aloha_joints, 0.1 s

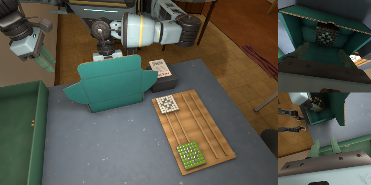R joints 148 18 -97 68 -60 92 -56, 583 -72 1031, -4 20 -98, 95 30 2, 35. L joints 129 29 -87 113 75 -99 104, 516 111 899, 36 14 -92, -36 93 0, 100. Torso joints 307. Base. Camera 938 259 1404, -59 -5 -81, -10 99 2
[2.253, 0.502, -1.524, 1.978, 1.306, -1.723, 1.809, 0.91, 2.583, 0.319, -1.688, 1.194, -1.041, 1.604, -0.977, 0.32, 0.307, 0.000, 0.000, 0.000]

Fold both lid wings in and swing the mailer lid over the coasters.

[2.326, 0.584, -1.484, 2.015, 1.395, -1.724, 1.678, 0.79, 2.584, 0.317, -1.688, 1.193, -1.041, 1.605, -0.975, 0.32, 0.307, 0.000, 0.000, 0.000]
